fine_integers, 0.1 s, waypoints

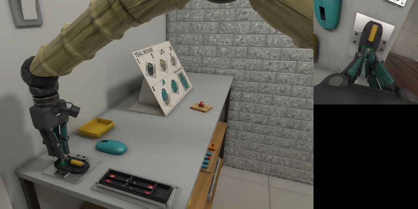R 936 -289 811, -1 1 -100, 30 96 0, 9. Camera 591 237 1178, 9 -92 -38, -100 -9 -2
93633,-28889,81062,-4688,-30956,-70,871

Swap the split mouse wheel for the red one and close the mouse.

93695,-28821,81621,-4515,-30955,32,669
